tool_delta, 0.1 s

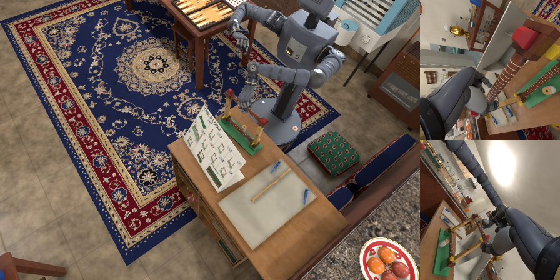R 246 1158 1282, -5 57 -82, 47 -71 -52, 31, tips 15 15 124, 15 78 126, 6 44 75, -10 40 66, -21 39 59. L 257 1195 892, 38 86 -34, 76 -8 65, 23, tips 15 -20 125, 15 -73 126, 6 -43 74, -10 -40 66, -21 -39 59. Base. Camera 1499, 4 87 50, 100 -4 0

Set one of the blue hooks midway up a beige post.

R493494497500500500501t500499500i500500500m500500500r500500500l500500500 L498502496500500500495t501495499i501507499m500500500r500500500l500500500 B500500500
